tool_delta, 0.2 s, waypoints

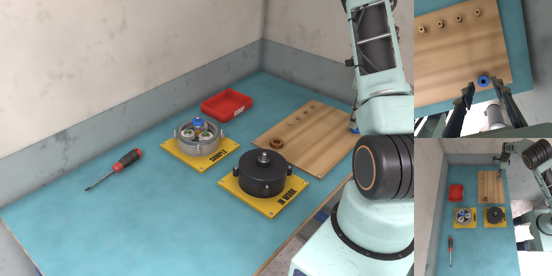R 484 665 979, 0 100 1, 70 -1 72, 48. Base. Camera 1583, -1 60 80, 100 1 0

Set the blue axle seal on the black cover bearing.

R499501508 B500500500
